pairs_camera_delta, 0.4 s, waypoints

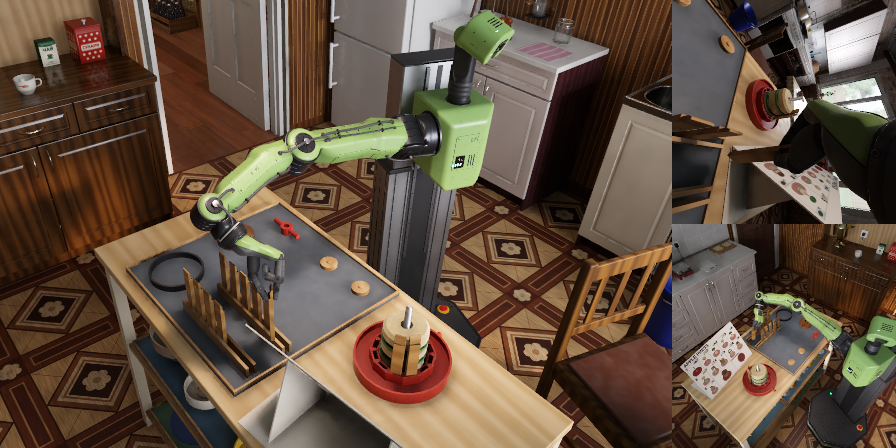R -140 152 1290, 15 99 2, 98 -15 15, 0, tips 16 34 124, 16 54 126, 7 45 62, -10 43 56. Base. Camera 1093, 3 -80 -59

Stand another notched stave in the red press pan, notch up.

position x=+2 y=+1 z=+0 rotation rx=-0.1 ry=+0.1 rz=+0.2 grip=-1 thumb thumb_x=+2 thumb_y=+12 thumb_z=-4 index index_x=+2 index_y=-12 index_z=-5 middle middle_x=+0 middle_y=+0 middle_z=+0 ring ring_x=+0 ring_y=+0 ring_z=+0 | base forward=+0 left=+0 turn_left=+7.7
